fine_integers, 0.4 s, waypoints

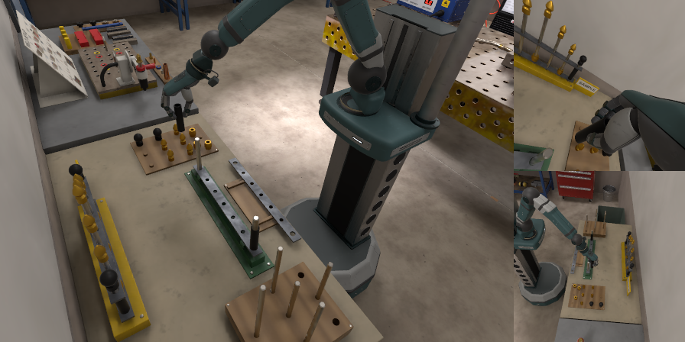R 587 -237 259, 1 0 -100, 90 -43 1, 16, tips 15 33 124, 24 63 125, 6 64 125. Base. Camera 881 586 837, -43 -59 -69, -83 55 5
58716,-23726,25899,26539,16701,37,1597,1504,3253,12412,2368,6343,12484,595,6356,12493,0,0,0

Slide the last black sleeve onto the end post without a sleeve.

55980,-18696,26282,26027,17536,29,96,1607,4126,12113,2289,5902,12353,609,5992,12320,-5,1,0
